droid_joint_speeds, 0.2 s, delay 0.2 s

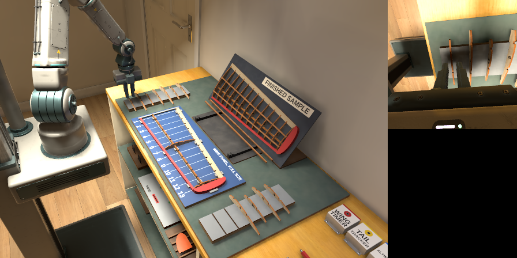R joints -64 27 -31 128 26 32 103, 366 236 70, 0 0 -100, 100 1 0, 15. Torso joints 539. Base. Camera 66 -926 801, 37 69 -62, 89 -46 2

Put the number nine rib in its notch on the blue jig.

[0.15, 0.04, 0.07, 0.20, 0.07, -0.27, -0.20, 0.86, 0.000, 0.000, 0.000, 0.00]
